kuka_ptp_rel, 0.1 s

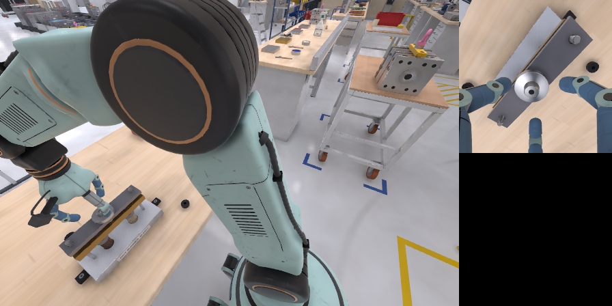R joints -9 5 100 -1 64 7, 423 68 1046, 1 1 -100, 100 5 1, 66, tips 0 -41 146, 36 20 147, -35 20 147. Torso joints 216. Base. Head -66 45. Camera 8 135 1467, 29 -65 -70, -92 -40 0

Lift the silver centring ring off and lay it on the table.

PTP_REL {A1 0.00, A2 0.45, A3 0.74, A4 -0.17, A5 -1.06, A6 2.21}
GRIP(66.2)
